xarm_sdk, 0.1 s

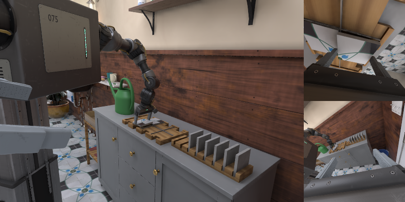R 344 -348 435, 35 87 -34, 86 -44 -26, 110. L 147 663 57, -26 26 -93, -60 -80 -6, 99. Base. Camera 536 -524 505, -26 94 -24, 96 27 2
right.set_servo_cartesian([343.9, -347.5, 435.2, -142.8, -64.5, 28.2])
right.set_gripper_position(850)
left.set_servo_cartesian([146.7, 662.5, 57.3, -176.5, 21.1, -35.8])
left.set_gripper_position(768)
base.move(0.0, 0.0, 0.0)

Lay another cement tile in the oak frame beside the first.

right.set_servo_cartesian([344.0, -348.0, 435.0, -142.7, -64.5, 28.2])
left.set_servo_cartesian([145.7, 662.2, 53.2, -175.8, 21.2, -35.5])
left.set_gripper_position(691)
